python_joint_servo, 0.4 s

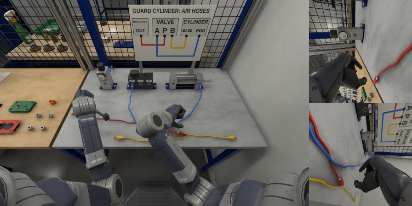R joints -50 16 5 104 -60 -107 7, 408 -123 75, -4 -69 -72, 100 -6 0, 17, tips 15 24 124, 15 70 125, 7 43 74, -10 40 66, -21 39 59. L joints -29 17 44 106 -30 -62 -43, 509 382 72, 9 73 -67, -99 12 0, 16, tips 15 -25 124, 16 -69 125, 7 -43 74, -10 -41 66, -21 -39 60. Torso joints 590. Base. Head 0 52. Camera 108 1 594, 62 0 -79, 0 -100 0
right.servo_j([-0.868, 0.287, 0.086, 1.816, -1.051, -1.862, 0.120])
right.gripper.move(0.017)
right.move_thumb(0.015, 0.024, 0.124)
right.move_index(0.015, 0.070, 0.125)
right.move_middle(0.007, 0.043, 0.074)
right.move_ring(-0.010, 0.040, 0.066)
right.move_little(-0.021, 0.039, 0.059)
left.servo_j([-0.507, 0.289, 0.765, 1.847, -0.522, -1.087, -0.758])
left.gripper.move(0.016)
left.move_thumb(0.015, -0.025, 0.124)
left.move_index(0.016, -0.069, 0.125)
left.move_middle(0.007, -0.043, 0.074)
left.move_ring(-0.010, -0.041, 0.066)
left.move_little(-0.021, -0.039, 0.060)
torso.move(0.590)
base.move(0.000, 0.000, 0.000)
head.move(0.000, 0.902)

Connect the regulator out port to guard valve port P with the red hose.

right.servo_j([-0.919, 0.324, 0.071, 1.734, -1.096, -1.998, 0.248])
right.gripper.move(0.018)
right.move_index(0.015, 0.070, 0.126)
left.servo_j([-0.495, 0.280, 0.786, 1.821, -0.608, -1.079, -0.658])
left.gripper.move(0.017)
left.move_index(0.015, -0.069, 0.125)
left.move_little(-0.021, -0.040, 0.060)
head.move(-0.001, 0.901)
